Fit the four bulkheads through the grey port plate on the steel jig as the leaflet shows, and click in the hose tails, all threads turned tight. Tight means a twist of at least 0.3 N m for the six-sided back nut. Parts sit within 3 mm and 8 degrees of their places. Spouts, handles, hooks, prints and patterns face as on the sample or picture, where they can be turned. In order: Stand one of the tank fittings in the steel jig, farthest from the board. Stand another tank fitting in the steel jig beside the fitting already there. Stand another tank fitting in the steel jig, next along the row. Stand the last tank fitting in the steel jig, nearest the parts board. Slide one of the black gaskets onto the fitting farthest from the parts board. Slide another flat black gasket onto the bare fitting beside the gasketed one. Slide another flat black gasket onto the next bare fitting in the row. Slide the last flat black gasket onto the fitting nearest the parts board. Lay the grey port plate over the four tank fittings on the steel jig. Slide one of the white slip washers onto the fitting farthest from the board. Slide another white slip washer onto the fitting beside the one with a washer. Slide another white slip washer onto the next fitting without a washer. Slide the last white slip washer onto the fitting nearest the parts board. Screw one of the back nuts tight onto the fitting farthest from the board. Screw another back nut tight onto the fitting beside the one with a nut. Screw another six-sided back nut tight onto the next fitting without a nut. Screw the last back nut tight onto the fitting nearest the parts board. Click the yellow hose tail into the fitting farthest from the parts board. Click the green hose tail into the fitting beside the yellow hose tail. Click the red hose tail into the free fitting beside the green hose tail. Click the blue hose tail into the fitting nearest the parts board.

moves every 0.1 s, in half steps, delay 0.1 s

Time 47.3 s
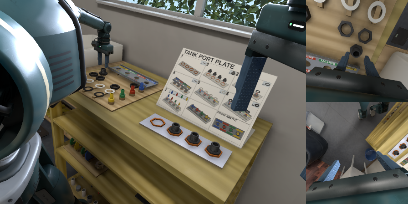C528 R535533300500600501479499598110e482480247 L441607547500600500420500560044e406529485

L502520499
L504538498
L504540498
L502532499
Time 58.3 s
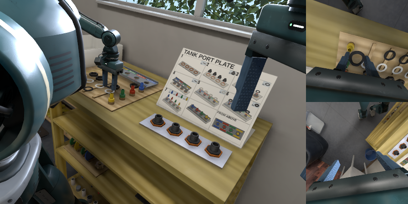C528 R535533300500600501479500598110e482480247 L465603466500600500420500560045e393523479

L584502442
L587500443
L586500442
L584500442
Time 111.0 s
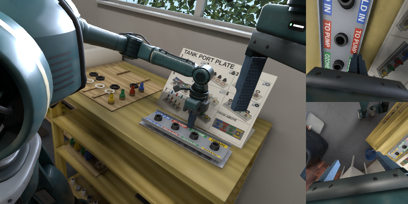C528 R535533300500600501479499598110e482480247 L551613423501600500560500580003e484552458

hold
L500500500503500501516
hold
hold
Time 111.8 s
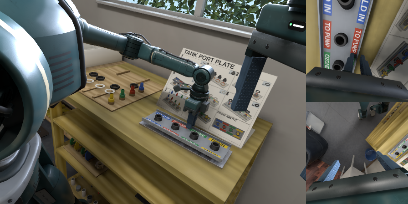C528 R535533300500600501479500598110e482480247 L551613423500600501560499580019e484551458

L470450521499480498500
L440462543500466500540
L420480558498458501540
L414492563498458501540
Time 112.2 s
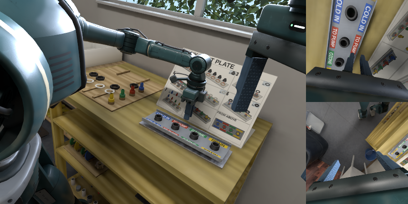C528 R535533300500600501479499598110e482480247 L545604428501600501549499587020e479548465

L410500564500458500534e411490562
L410500564500456500500e407480557
L409502563499456503500e404480550
L412500564499458503500
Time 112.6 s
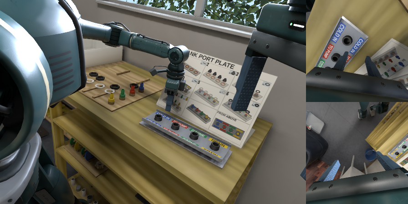C528 R535533300500600501479499598110e482480247 L527603441501600500519499598056e460546478

L412500564500458500500
L412500564500458500500
L410500564500458500500
L412498564500458500500
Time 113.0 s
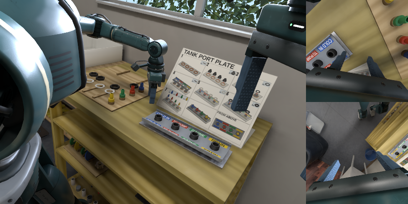C528 R535533300500600501479499598110e482480247 L508603454501600500488500599063e439541486

L410498564501458502500
L410498564501458502500
L410500564500458500500
L412500564500458500500
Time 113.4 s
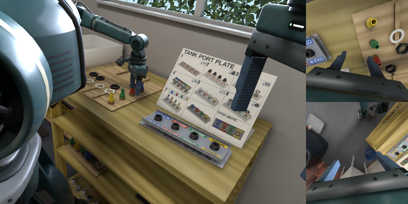C528 R535533300500600501479499598110e482480247 L489603468500600500458500591063e418532487

L410500564500458500500
L411502562500458500500
L418522557500458500500e443468474
L434544548501460502500
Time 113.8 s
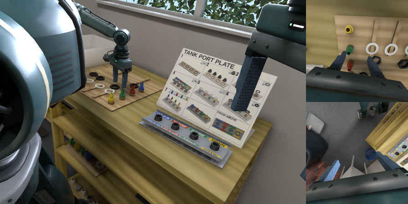C528 R535533300500600501479499598110e482480247 L471603481501600500432500574063e400521482

L461556530501476502500
L483554512
L496534502500500500500
hold
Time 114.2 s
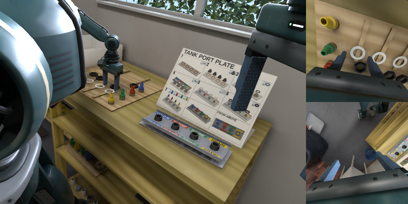C528 R535533300500600501479499598110e482480247 L461614488500600500420500560063e397519481

hold
hold
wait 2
L503498501
hold
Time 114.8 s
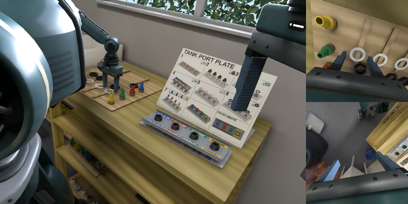C528 R535533300500600501479500598110e482480247 L461615488500600500420500560063e398520481

L502500499
hold
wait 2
L497512499
L494520501500500500482
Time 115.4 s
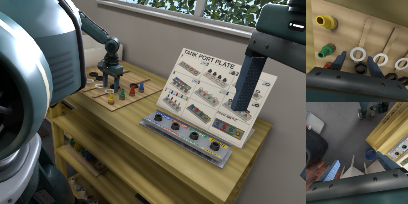C528 R535533300500600501479500598110e482480247 L462615488500600500420500560063e398520481

L496516500
hold
L500502500
L500502500
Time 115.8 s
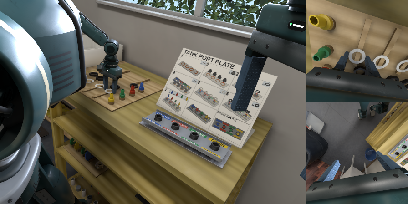C528 R535533300500600501479499598110e482480247 L461618488500600500420500560049e399520481

L500502500500500500496
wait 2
L500482500
L502460499
L511432491
L525422478
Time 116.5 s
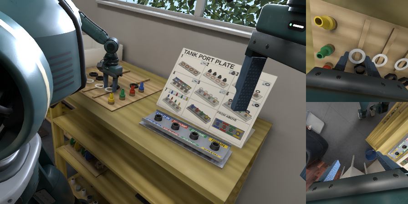C528 R535533300500600501479500598110e482480247 L461614488500600500420500560049e397519480

L553446456
L576480435
L590500425
L591502422497498499500
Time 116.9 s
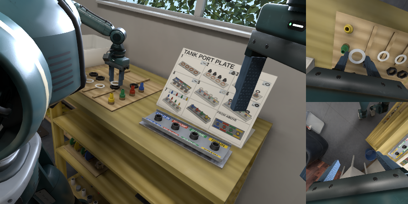C528 R535533300500600501479500598110e482480247 L471603479500600500420500560049e400521482

L589502423
L589502423
L591502424e603556508
L591500424e610546499
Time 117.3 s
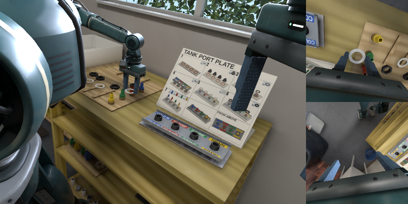C528 R535533300500600501479500598110e482480247 L489603463500600500420500559049e419533487

L589500423e613540489
L587502424e611540479
L587502424
L590500425
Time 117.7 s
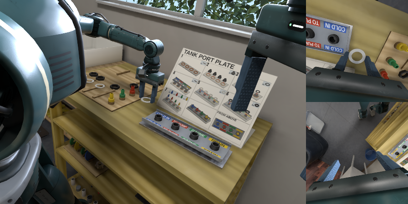C528 R535533300500600500479500598110e482480247 L508603447500600500420500560049e443543485

L590500425
L589500423
L587502424
L587500424
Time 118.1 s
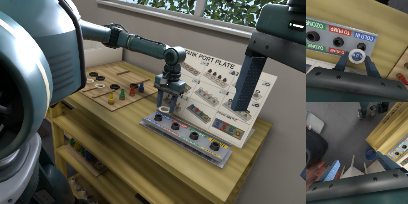C528 R535533300500600500479500598110e482480247 L527603431500600500420500560049e465549475

L588500426
L590500425e583498419
L588502426e578492412
L588502426e570490405
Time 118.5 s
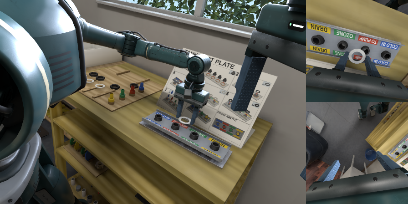C528 R535533300500600500479500598110e482480247 L545603415500600500420499560049e484550459

L588502426
L585506429
L563522445
L540532467
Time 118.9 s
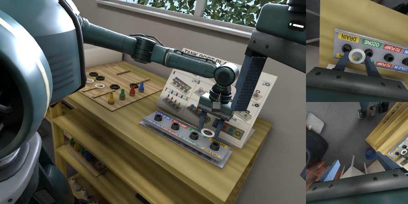C528 R535533300500600500479500598110e482480247 L563603399500600500420499560049e498548437

L519526488
hold
hold
hold
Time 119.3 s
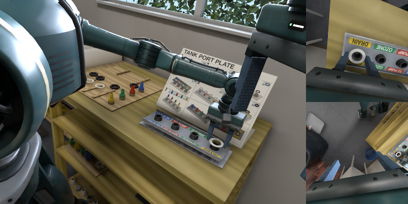C528 R535533300500600500479500598110e482480247 L569608395500600500420500560049e501549428

L500502500
L501506502
L501510502
L501512502
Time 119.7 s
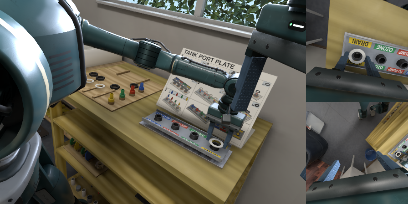C528 R535533300500600501479499598110e482480247 L569609395501600500420500560049e500549428

L500512500
L500510500
L500510500
L500510500
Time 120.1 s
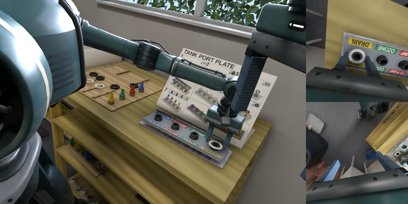C528 R535533300500600501479499598110e482480247 L569611395501600500420500560049e500550427

L500512500
L500510500
L500508500
hold
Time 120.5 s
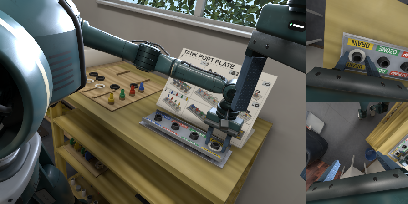C528 R535533300500600501479499598110e482480247 L569613395501600500420500560049e500551426

hold
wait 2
L500500500500500500512
hold
hold
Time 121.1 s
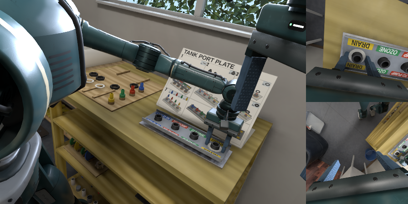C528 R535533300500600501479499598110e482480247 L569613395501600500420500560049e500551426

L502498499
L502494499
L500472500
L495450504
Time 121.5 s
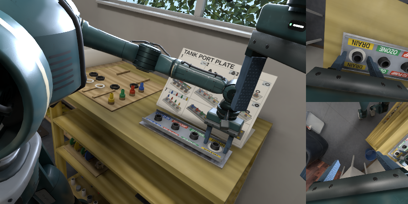C528 R535533300500600501479499598110e482480247 L569613395501600500420500560061e500551426

L472448525
L444462548500500500503e471494595
L424480567e453500614
L416492573
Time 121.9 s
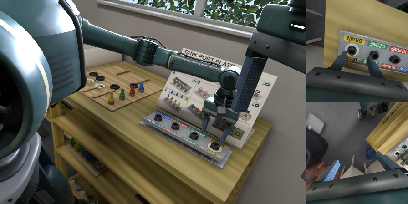C528 R535533300500600501479499598110e482480247 L563604400501600501420500560064e497549438

L411500573
L413502572
L414502574
L412502574
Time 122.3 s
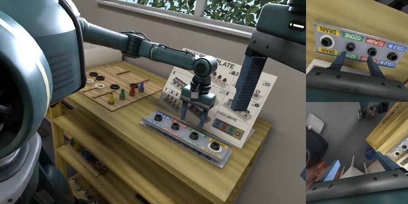C528 R535533300500600501479499598110e482480247 L546602415501600501420501560064e484550459

L412502574
L414500574e411484566
L414500574e408478559
L414500574e403476552
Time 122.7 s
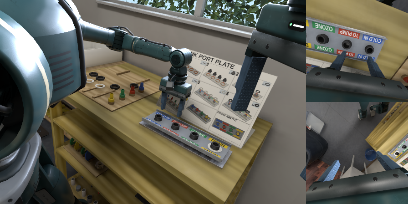C528 R535533300500600501479499598110e482480247 L528603430501600500420501560064e466549475

L413500572
L414500574
L414500574
L414500574
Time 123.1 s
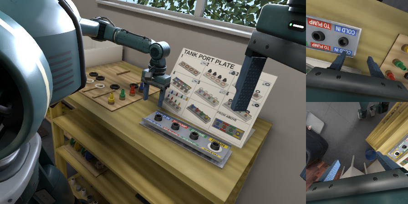C528 R535533300500600501479499598110e482480247 L510603446501600500420501560064e444543484

L414500574
L414498574
L414500574501500502500
L414500574
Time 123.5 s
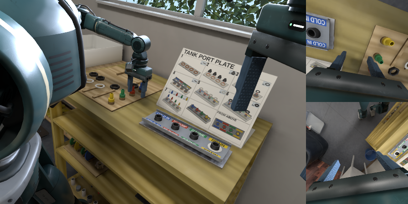C528 R535533300500600501479499598110e482480247 L492603461501600500420501560064e421534487

L414500574
L413498572
L414498574e424456469
L414500574e434464467
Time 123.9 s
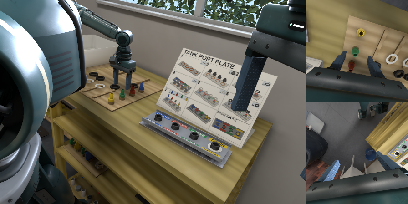C528 R535533300500600501479499598110e482480247 L474603477500600500420501560064e403522483

L414500574e442464466
L413504572501500502500e452468468
L420520567e466482477
L433542557
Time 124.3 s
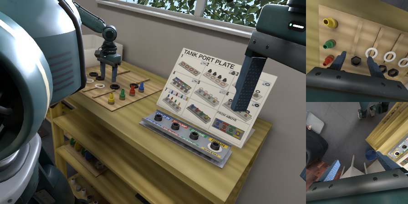C528 R535533300500600501479499598110e482480247 L456603492500600499419501559064e390515476

L458556535
L484554513
L499534503503502501500
hold
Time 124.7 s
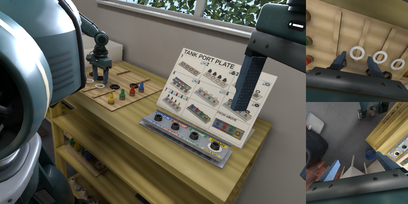C528 R535533300500600501479499598110e482480247 L446613500500600499419501559064e389515476

L500500500500500500500
L499500498
hold
L500502500
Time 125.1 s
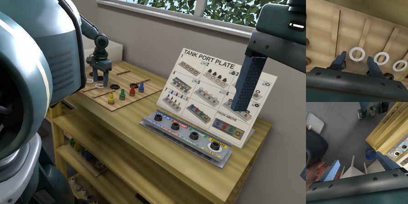C528 R535533300500600501479499598110e482480247 L446615500500600500420500560064e390515476

L500512500
L499522498500500500481
L499518498
hold
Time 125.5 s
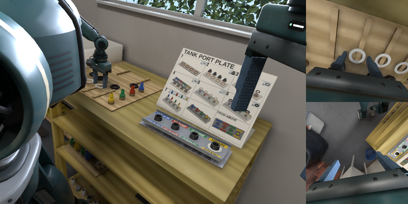C528 R535533300500600501479499598110e482480247 L446618500500600500420500560055e391516477

hold
hold
hold
L500480500
L502458499
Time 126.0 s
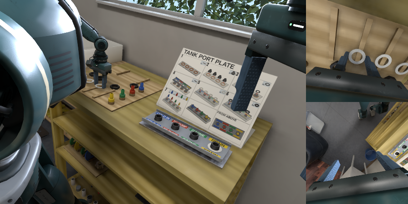C528 R535533300500600501479500598110e482480247 L446618500500600500420500560048e392516477

L511432491
L524422479
L551444456
L575480435e524522520
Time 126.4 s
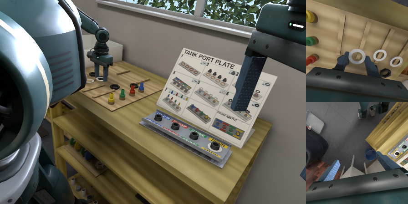C528 R535533300500600501479500598110e482480247 L449606498500600500420500560048e388513474

L589500423
L591502424
L589502423
L589502423
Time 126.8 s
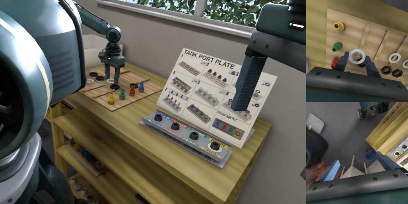C528 R535533300500600500479500598110e482480247 L465603483499600500420499560048e396518480

L589502423
L589502423497500499500
L589502423
L587502424
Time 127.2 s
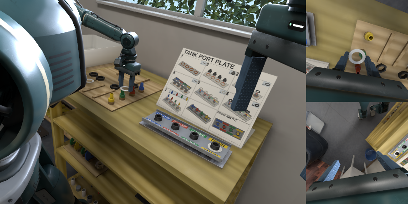C528 R535533300500600500479500598110e482480247 L483603467499600500420500560048e413529486

L587500424
L587500424e609546490
L587500424
L587502424
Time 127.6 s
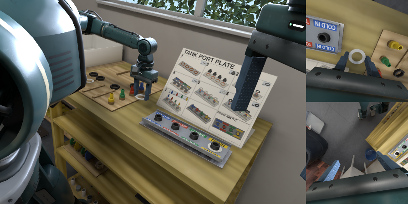C528 R535533300500600500479500598110e482480247 L502603451499600500420500560048e435541486

L587502424
L589500423499498498500
L589500423
L587502424e597514441
